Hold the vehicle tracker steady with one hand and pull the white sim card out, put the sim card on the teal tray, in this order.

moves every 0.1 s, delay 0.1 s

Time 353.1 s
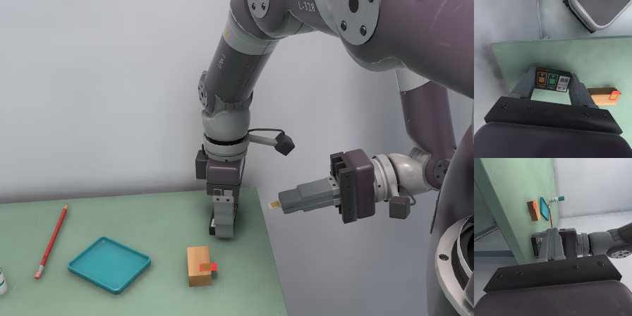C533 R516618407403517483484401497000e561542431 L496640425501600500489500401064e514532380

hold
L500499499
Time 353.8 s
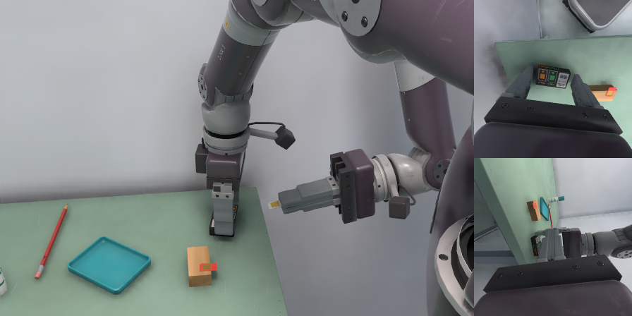C533 R515618407403517483484401497000e561542431 L496636425501600500489500401076e514527380

R492499498501500497500 L485464480
R483500497501500495500 L479466471
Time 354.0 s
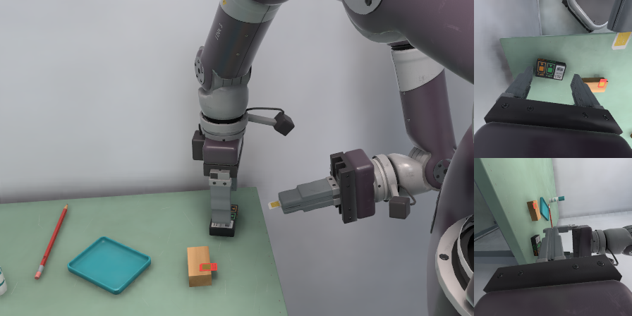C533 R515618407403517483483401497000e561541431 L494628423500600500489500401076e513520379

R473501495501500493500 L475470465
R466501493501500491500 L473474463
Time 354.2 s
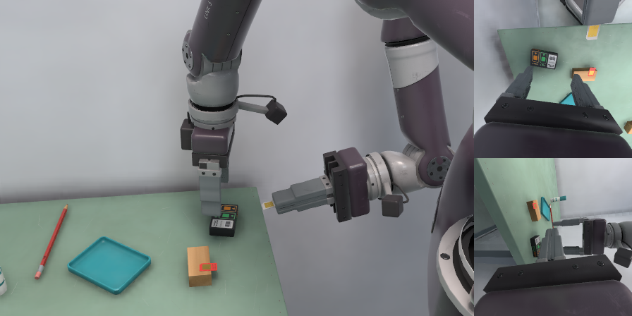C533 R512618407404520483480402496000e557539428 L490621417500600500489500401076e511511376

R460501493502501489500 L472476462
R455501493502501488500 L471476461
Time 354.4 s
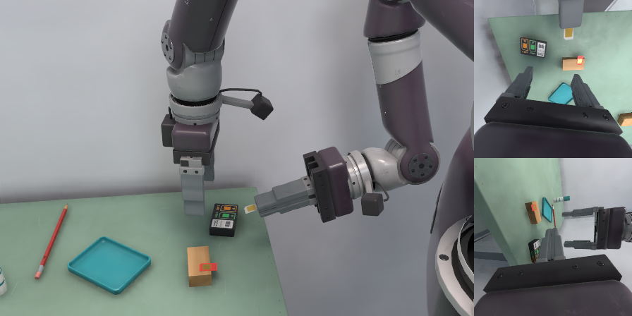C533 R505618406405527483474404496000e551535424 L485616410500600501489501401076e507504371

R452501492502500487500 L472477461
R451501492502500486500 L473478462
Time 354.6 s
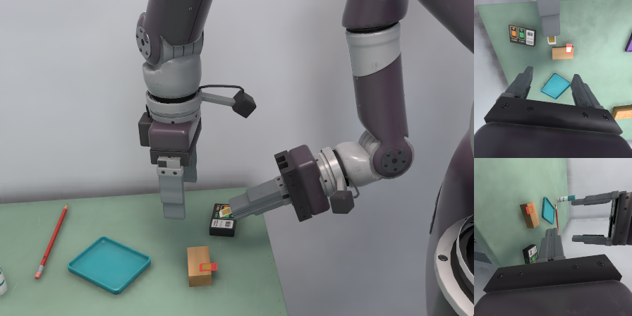C533 R495619405408535484466406494000e544530417 L478611402500600501489501401076e503499366

R452501493502500485500 L474478464
R452500494503500486500 L475480466
